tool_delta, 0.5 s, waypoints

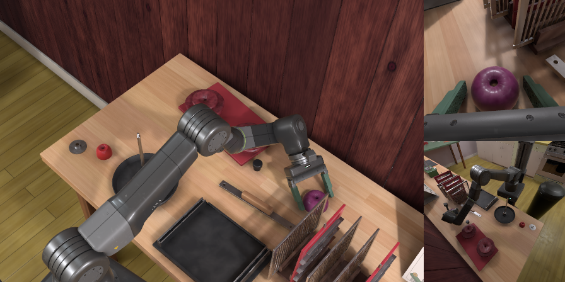R 310 1403 870, 34 64 -68, -89 0 -45, 90. Base. Camera 1420, 0 79 61, 100 0 0

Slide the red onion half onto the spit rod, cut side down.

R500500500500500500493 B500500500
